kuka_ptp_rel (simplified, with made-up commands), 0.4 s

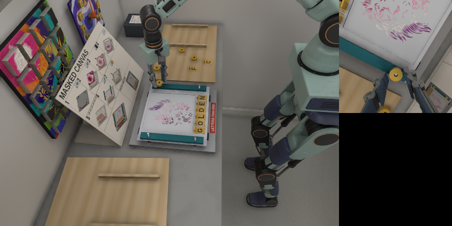R joints 18 53 29 81 -29 54 -114, 614 4 81, -1 0 -100, 73 68 -1, 36. Torso joints 426. Base. Camera 429 731 799, 13 -61 -78, -99 -13 -6

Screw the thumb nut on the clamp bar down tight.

PTP_REL {A1 5.33, A2 2.82, A3 9.34, A4 0.29, A5 -9.14, A6 2.67, A7 -40.95}
